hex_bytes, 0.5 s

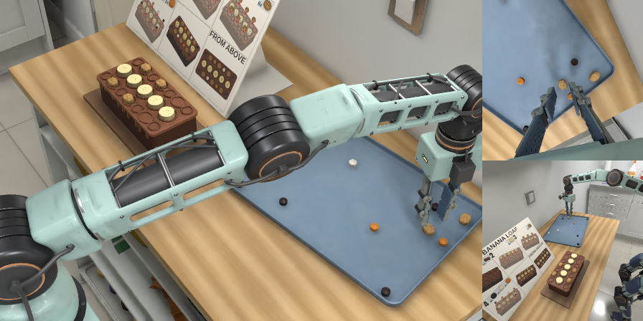R 348 1005 835, 0 100 -1, 95 0 30, 30. Base. Camera 1066, 0 72 69, 100 0 0

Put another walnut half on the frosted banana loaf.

80B80A93D7F780E721C8D800800800
